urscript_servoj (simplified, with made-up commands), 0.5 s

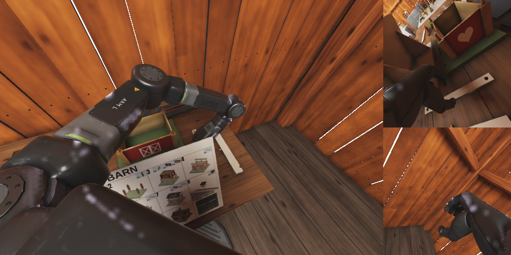R joints 77 93 -36 122 -94 61 -155, 409 -372 1290, 49 9 -87, 85 15 50, 40, tips 15 20 124, 21 74 125, 4 74 125, -12 75 122, -27 77 109. L joints 84 11 -112 72 102 -101 -162, 419 118 856, 0 1 -100, 74 -67 0, 38, tips 15 -20 124, 24 -73 126, 6 -73 125, -10 -40 66, -22 -39 60. Torso joints 340. Base. Head 22 51. Camera 67 26 1425, 57 24 -79, 38 -93 -1
right: servoj([1.3394, 1.6193, -0.6334, 2.1243, -1.6346, 1.0617, -2.6983])
right: rq_move(150)
right: set_thumb([0.015, 0.020, 0.124])
right: set_index([0.021, 0.074, 0.125])
right: set_middle([0.004, 0.074, 0.125])
right: set_ring([-0.012, 0.075, 0.122])
right: set_little([-0.027, 0.077, 0.109])
left: servoj([1.4608, 0.2002, -1.9494, 1.2507, 1.7779, -1.7670, -2.8278])
left: rq_move(154)
left: set_thumb([0.015, -0.020, 0.124])
left: set_index([0.024, -0.073, 0.126])
left: set_middle([0.006, -0.073, 0.125])
left: set_ring([-0.010, -0.040, 0.066])
left: set_little([-0.022, -0.039, 0.060])
set_torso([0.340])
set_base([0.000, 0.000, 0.0000])
set_head([0.3879, 0.8952])

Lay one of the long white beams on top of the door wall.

right: servoj([1.3408, 1.6174, -0.6318, 2.1239, -1.6347, 1.0645, -2.6978])
right: rq_move(149)
right: set_index([0.021, 0.073, 0.125])
right: set_middle([0.004, 0.075, 0.125])
left: servoj([1.4308, 0.1651, -1.9603, 1.2407, 1.7499, -1.7521, -2.8440])
left: set_thumb([0.016, -0.021, 0.125])
left: set_ring([-0.010, -0.040, 0.067])
set_base([0.000, 0.000, 0.0003])
set_head([0.3870, 0.8934])
